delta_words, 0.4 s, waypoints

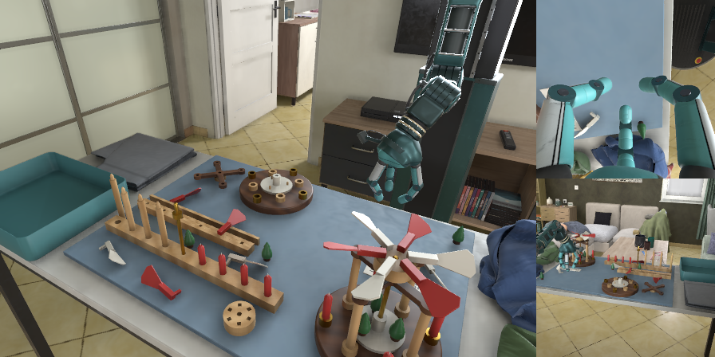R 295 461 701, 1 100 3, 95 -2 33, 41, tips 0 -29 153, 25 14 152, -25 14 153. Base. Camera 566, 0 52 86, 100 -1 0

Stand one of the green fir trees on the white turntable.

R right 107 down 7 near 50 tipnear 2 ccw 27 tipright 2 open 1t500499500i500500500m500500500
